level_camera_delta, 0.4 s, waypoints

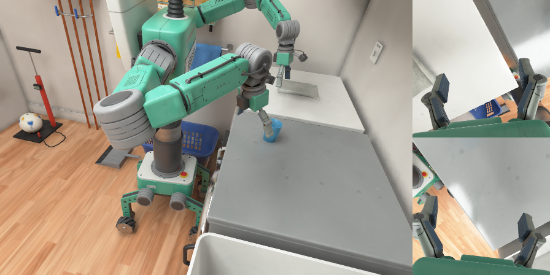R 179 436 660, 22 97 14, 55 0 -84, 116. L 378 472 1067, 14 98 -13, -54 -3 -84, 105. Base. Camera 1455, 5 60 80, 100 -7 0

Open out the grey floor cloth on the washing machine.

R500500500 L552492637507478510504 B500500500
